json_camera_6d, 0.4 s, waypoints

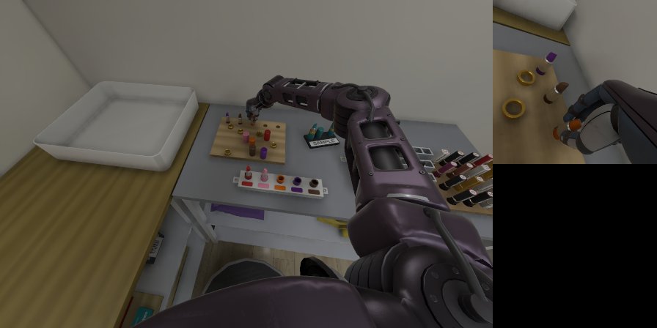R 27 -189 723, 0 58 82, -53 -69 49, 9, tips 13 28 104, 20 49 106, 5 50 105, -8 34 53, -17 33 48. Head -14 54. Camera 528, 0 -58 -81
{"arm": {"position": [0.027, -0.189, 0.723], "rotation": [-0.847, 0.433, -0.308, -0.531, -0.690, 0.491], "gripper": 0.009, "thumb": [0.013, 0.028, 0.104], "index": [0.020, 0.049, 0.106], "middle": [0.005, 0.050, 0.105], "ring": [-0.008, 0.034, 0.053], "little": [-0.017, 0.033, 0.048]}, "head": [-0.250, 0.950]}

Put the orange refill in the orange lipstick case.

{"arm": {"position": [0.035, -0.194, 0.671], "rotation": [-0.847, 0.433, -0.308, -0.531, -0.691, 0.491], "gripper": 0.000, "thumb": [0.013, 0.038, 0.101], "index": [0.019, 0.044, 0.104], "middle": [0.005, 0.045, 0.103], "ring": [-0.008, 0.034, 0.050], "little": [-0.018, 0.033, 0.045]}, "head": [-0.250, 0.950]}
